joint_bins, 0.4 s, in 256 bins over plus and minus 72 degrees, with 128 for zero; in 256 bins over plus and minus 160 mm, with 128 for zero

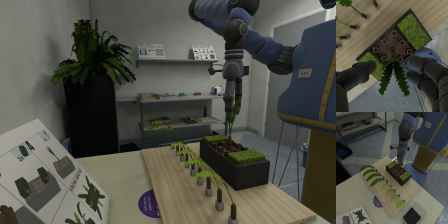R joints 123 18 -111 118 -67 23 -36, 610 28 1022, -1 -1 -100, -71 -71 1, 56, tips 0 -40 177, 15 39 178, -15 39 178. Torso joints 627. Base. Camera 992 533 1132, -27 -94 -19, -96 28 -2

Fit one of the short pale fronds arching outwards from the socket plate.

130 128 129 127 127 131 127 96 128 127 128 128 128 128 128 128 128 130 128 128 128
